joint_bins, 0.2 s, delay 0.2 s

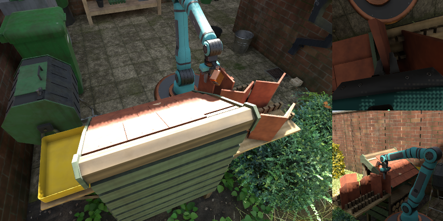R joints -48 -25 131 1 74 -4, 281 249 866, -2 1 -100, -78 63 3, 11. Base. Camera 1204 502 1630, -57 -34 -75, -51 86 0

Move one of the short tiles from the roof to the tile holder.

128 129 131 128 124 128 0 128 128 128
